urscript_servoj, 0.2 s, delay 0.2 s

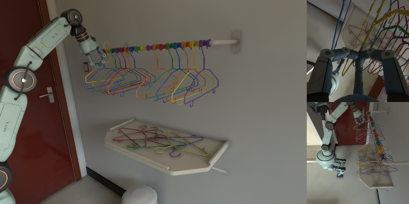R joints 6 8 31 4 102 87, 498 -33 426, 44 -1 -90, -2 -100 0, 0, tips 0 -8 132, 6 6 133, -5 6 133. Torso joints 92. Base. Camera -114 -880 490, 75 61 -27, 61 -79 -7
servoj([0.1113, 0.1408, 0.5494, 0.0626, 1.7790, 1.5182])
rq_move(255)
set_thumb([0.000, -0.008, 0.132])
set_index([0.006, 0.006, 0.133])
set_middle([-0.005, 0.006, 0.133])
set_torso([0.092])
set_base([0.000, 0.000, 0.0000])

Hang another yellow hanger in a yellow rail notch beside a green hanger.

servoj([0.1080, 0.0921, 0.7143, 0.0595, 1.6611, 1.5134])
rq_move(236)
set_thumb([0.000, 0.009, 0.119])
set_index([-0.013, -0.008, 0.111])
set_middle([0.014, -0.008, 0.110])
